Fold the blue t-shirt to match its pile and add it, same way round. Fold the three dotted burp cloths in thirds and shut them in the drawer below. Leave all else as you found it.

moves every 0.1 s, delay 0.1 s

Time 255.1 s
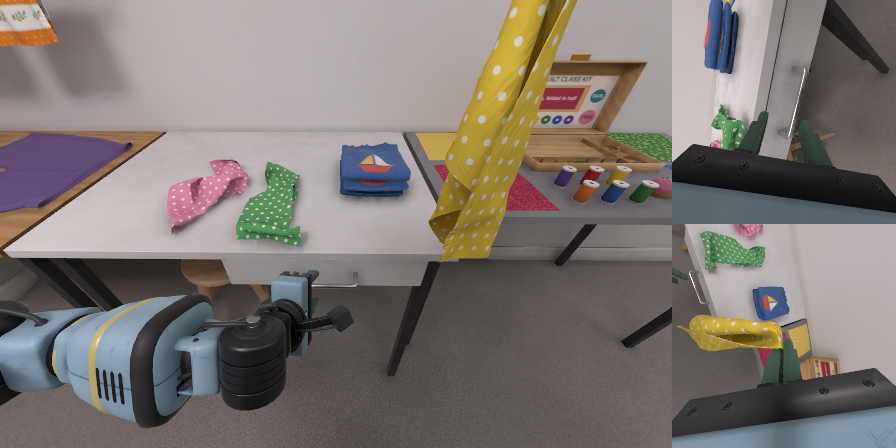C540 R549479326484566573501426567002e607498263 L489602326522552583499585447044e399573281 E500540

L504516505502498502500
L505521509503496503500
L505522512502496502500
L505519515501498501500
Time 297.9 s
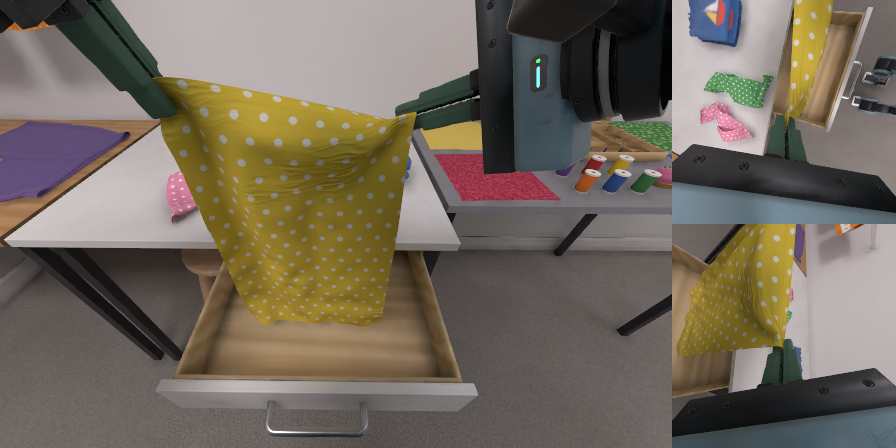C542 R515524314442546568481412544002e619526268 L463518307517593533498533406002e391511276 E500542

R497503495511491503500 L498500491497500501500
R498503495510492502500 L499500492496499501500
R498503496508493502500 L499500493496499501500
R498502497507495502500 L499500494
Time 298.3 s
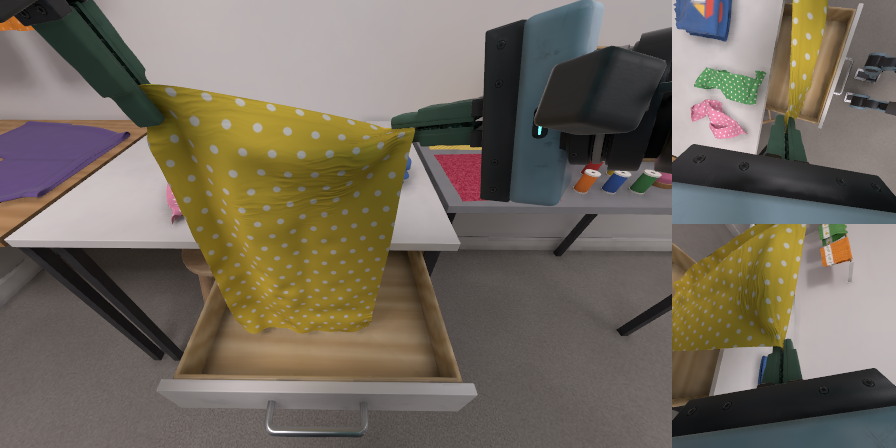C542 R514525312432533566480406526002e624532265 L462519303516595528498529404002e391509275 E500542

R499501498505497501500 L499500496498500501500
R499501498503498500500 L499500498
hold
R500500500500499500500
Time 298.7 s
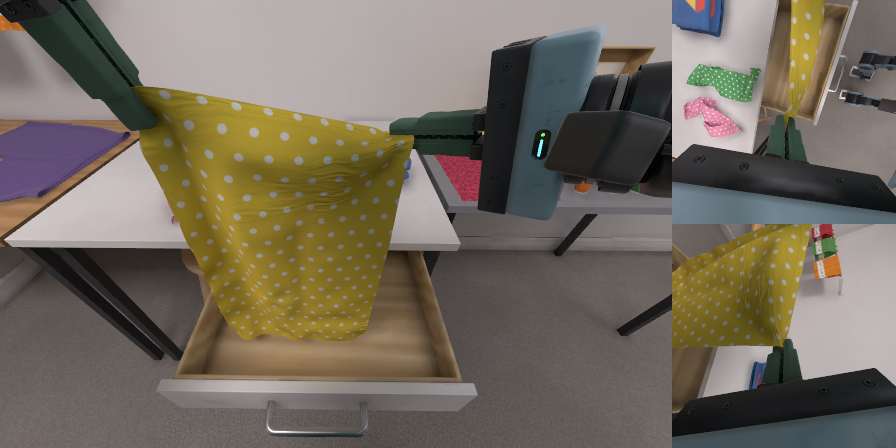C542 R513526310428527564480404517002e625536263 L462519302514596525498526403002e391509275 E500542

hold
hold
hold
hold
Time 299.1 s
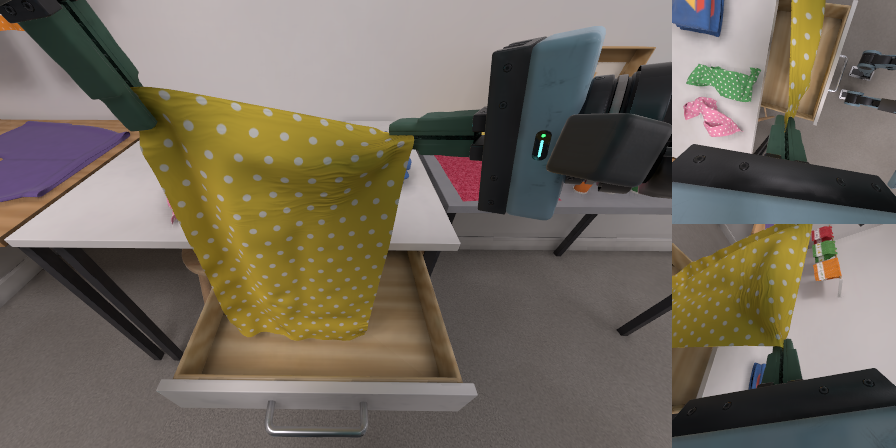C542 R513526310427527563480404517002e626536263 L462519302514596525498526403002e391509275 E500542

hold
hold
hold
hold
